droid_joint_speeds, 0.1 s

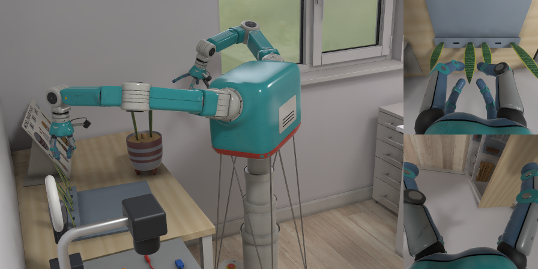R joints 102 71 -81 129 89 -73 64, 418 -195 256, 36 9 -93, 89 27 37, 126, tips 0 -94 107, 94 0 109, 0 95 109, -95 0 109. L joints 95 85 -99 65 108 -83 -4, 491 598 236, 6 5 -100, -100 1 -6, 35, tips 0 24 123, 24 0 123, 0 -24 123, -24 0 123. Torso joints 435. Base. Camera -779 1820 920, 47 -81 -35, -88 -48 -5

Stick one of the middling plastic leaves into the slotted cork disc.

[0.00, 0.00, 0.00, 0.01, 0.00, 0.00, 0.00, 0.00, 0.000, 0.000, 0.000, 0.000, 0.000, 0.000, 0.000, 0.000, 0.000, 0.000, 0.000, 0.000, -0.03, -0.01, 0.00, -0.03, 0.01, 0.02, -0.02, 0.72, 0.000, 0.000, 0.000, 0.000, 0.000, 0.000, 0.000, 0.000, 0.000, 0.000, 0.000, 0.000, 0.000, 0.000, 0.000, 0.00]
